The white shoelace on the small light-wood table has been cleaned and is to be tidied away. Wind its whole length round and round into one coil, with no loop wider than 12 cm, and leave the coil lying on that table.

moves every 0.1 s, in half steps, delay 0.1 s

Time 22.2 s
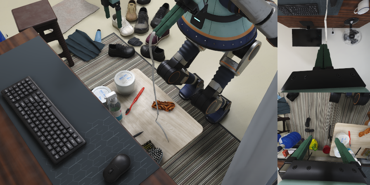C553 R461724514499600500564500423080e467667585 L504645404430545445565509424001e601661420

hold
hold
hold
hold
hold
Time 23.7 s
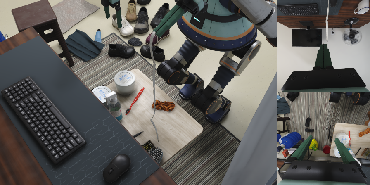C553 R461724514499600500564500423080e467667585 L504645404430545445565509424001e601661420

hold
hold
hold
hold
hold
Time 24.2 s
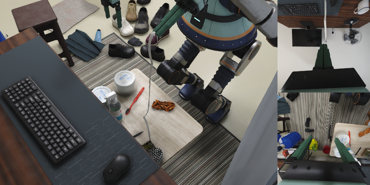C553 R461724514499600500564500423080e467667585 L504645404430545445565509424001e601661420

hold
hold
hold
hold
hold
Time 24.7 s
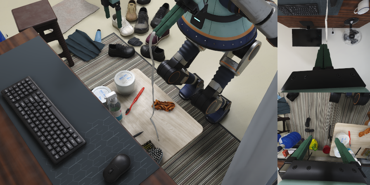C553 R461724514499600500564500423080e467667585 L504645404430545445565509424001e601661420

hold
hold
hold
hold
hold
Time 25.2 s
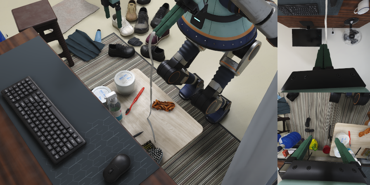C553 R461724514499600500564500423080e467667585 L504645404430545445565509424001e601661420

hold
hold
hold
hold
hold
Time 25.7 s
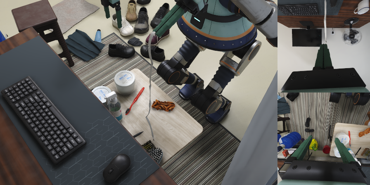C553 R461724514499600500564500423080e467667585 L504645404430545445565509424001e601661420

hold
hold
hold
hold
hold
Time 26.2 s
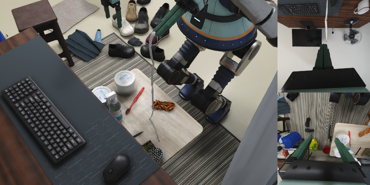C553 R461724514499600500564500423080e467667585 L504645404430545445565509424001e601661420

hold
hold
hold
hold
hold
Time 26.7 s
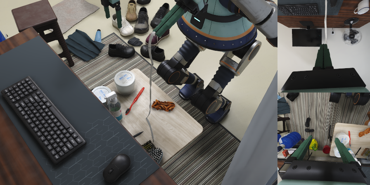C553 R461724514499600500564500423080e467667585 L504645404430545445565509424001e601661420

hold
hold
hold
hold
hold
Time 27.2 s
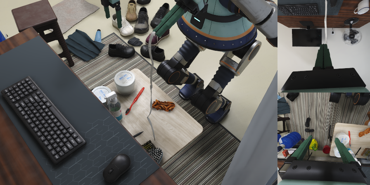C553 R461724514499600500564500423080e467667585 L504645404430545445565509424001e601661420

hold
hold
hold
hold
hold
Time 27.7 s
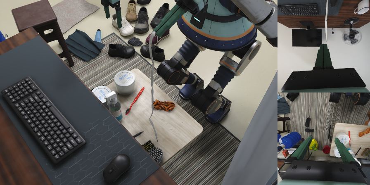C553 R461724514499600500564500423080e467667585 L504645404430545445565509424001e601661420

hold
hold
hold
hold
hold
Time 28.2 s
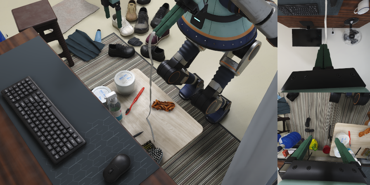C553 R461724514499600500564500423080e467667585 L504645404430545445565509424001e601661420

hold
hold
hold
hold
hold
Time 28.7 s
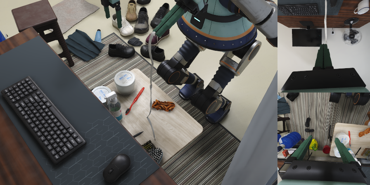C553 R461724514499600500564500423080e467667585 L504645404430545445565509424001e601661420

hold
hold
hold
hold
hold
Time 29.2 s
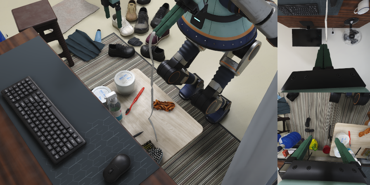C553 R461724514499600500564500423080e467667585 L504645404430545445565509424001e601661420

hold
hold
hold
hold
hold
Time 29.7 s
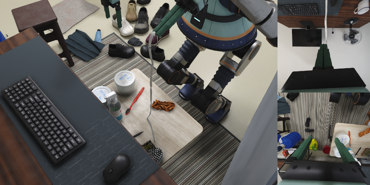C553 R461724514499600500564500423080e467667585 L504645404430545445565509424001e601661420

hold
hold
hold
hold
hold
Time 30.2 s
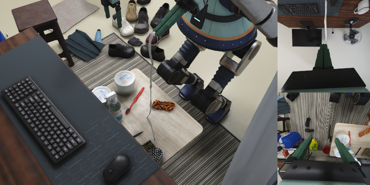C553 R461724514499600500564500423080e467667585 L504645404430545445565509424001e601661420

hold
hold
hold
hold
hold
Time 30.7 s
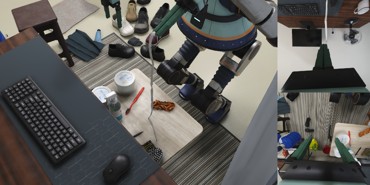C553 R461724514499600500564500423080e467667585 L504645404430545445565509424001e601661420

hold
hold
hold
hold
hold
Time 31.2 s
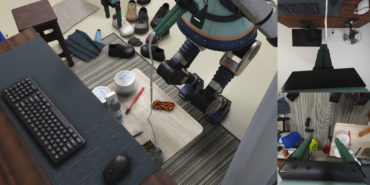C553 R461724514499600500564500423080e467667585 L504645404430545445565509424001e601661420

hold
hold
hold
hold
hold
hold
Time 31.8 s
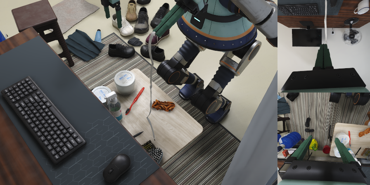C553 R461724514499600500564500423080e467667585 L504645404430545445565509424001e601661420

L499500498
hold
L499500498
L499500498
L499500496
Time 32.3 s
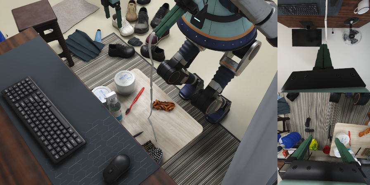C553 R461724514499600500564500423080e467667585 L504645403430545445565509424001e601661420

hold
L499500498
L499500498
hold
L499500498
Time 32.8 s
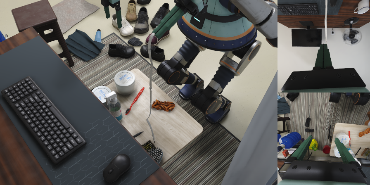C553 R461724514499600500564500423080e467667585 L504645402430545445565509424001e601661420

L501502498
L510508509504500495500
L520516523507500490500
L533520529510500486500
L541524525512500481500
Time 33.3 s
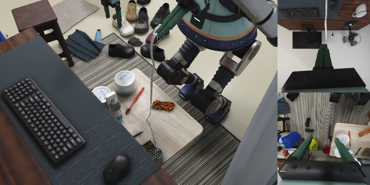C553 R461724514499600500564500423080e467667585 L506647405432551447565508425001e601660420

L545530517513498479500
L543534509513498479500
L536540490510496482500
L529542473504496487500
L517544463499496489500
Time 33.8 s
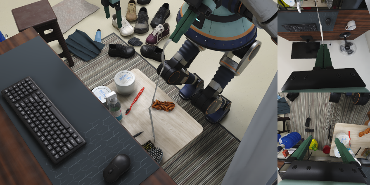C553 R461724514499600500564500423080e467667585 L517656406443566451568504427001e605660420

L509540457497496495500
L503538455497496497500
L502540457496496499500
L499544460499494502500
L499546468503492503500
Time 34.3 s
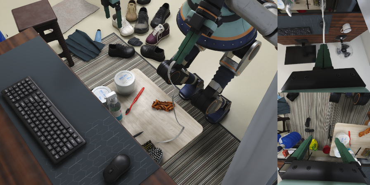C553 R461724514499600500564500423080e467667585 L519667395448567447571500429001e609666417

L500542487510490501500
L500536508516488501500
L499528518519490499500
L499520518517492499500
L500512515513494500500
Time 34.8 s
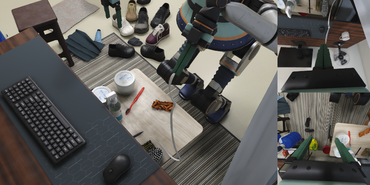C553 R461724514499600500564500423080e467667585 L519677395452573451577508437001e609670416

L501508511508496500500
L500504506
hold
hold
hold
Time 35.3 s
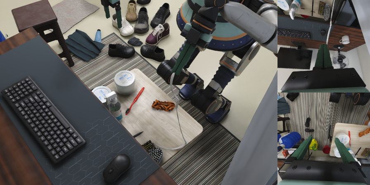C553 R461724514499600500564500423080e467667585 L519678397453575454578512439001e608670416

hold
hold
hold
hold
hold
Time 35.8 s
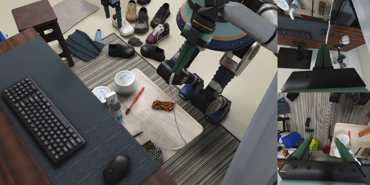C553 R461724514499600500564500423080e467667585 L519678397453575454578512439001e608670416

hold
hold
hold
hold
hold
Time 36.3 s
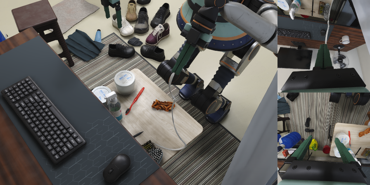C553 R461724514499600500564500423080e467667585 L519678397453575454578512439001e608670416

hold
hold
hold
hold
hold
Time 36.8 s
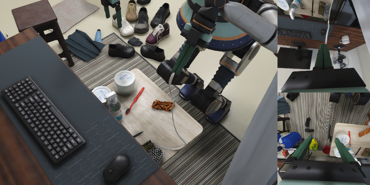C553 R461724514499600500564500423080e467667585 L519678397453575454578512439001e608670416

hold
hold
hold
hold
hold
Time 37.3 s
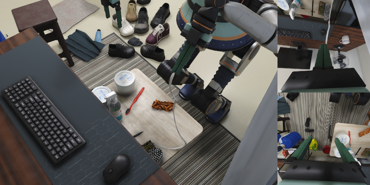C553 R461724514499600500564500423080e467667585 L519678397453575454578512439001e608670416

hold
hold
hold
hold
hold
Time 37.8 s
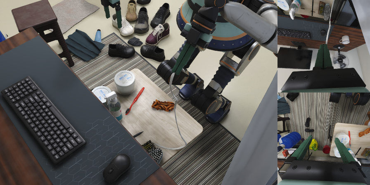C553 R461724514499600500564500423080e467667585 L519678397453575454578512439001e608670416

hold
hold
hold
hold
hold
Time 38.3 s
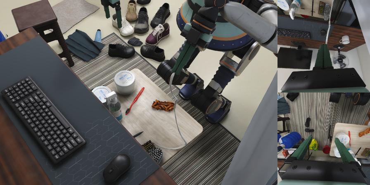C553 R461724514499600500564500423080e467667585 L519678397453575454578512439001e608670416

hold
hold
hold
hold
hold
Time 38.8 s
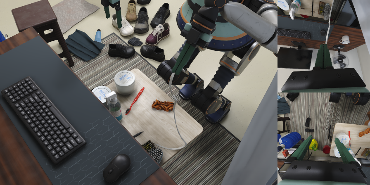C553 R461724514499600500564500423080e467667585 L519678397453575454578512439001e608670416

hold
hold
hold
hold
hold
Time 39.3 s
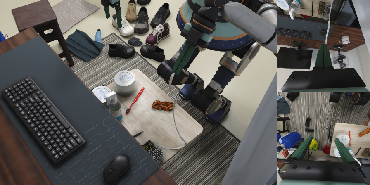C553 R461724514499600500564500423080e467667585 L519678397453575454578512439001e608670416

hold
hold
hold
hold
hold
